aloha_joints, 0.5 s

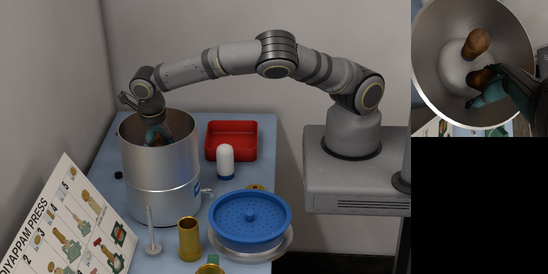R joints -38 53 -47 75 32 72 125, 556 69 937, 35 35 -87, -61 -62 -49, 81, tips 11 7 106, 20 108 94, 3 102 103. Torso joints 583. Base. Camera 237 1311 1780, 12 -84 -53, -99 -11 -5
[-0.668, 0.925, -0.827, 1.316, 0.567, 1.260, 2.178, 1.00, 0.011, 0.007, 0.106, 0.020, 0.108, 0.094, 0.003, 0.102, 0.103, 0.583, 0.000, 0.000, 0.000]

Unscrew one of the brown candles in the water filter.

[-0.667, 0.925, -0.826, 1.315, 0.567, 1.260, 2.177, 0.51, 0.013, 0.034, 0.105, 0.018, 0.094, 0.102, 0.004, 0.083, 0.107, 0.583, 0.000, 0.000, 0.000]
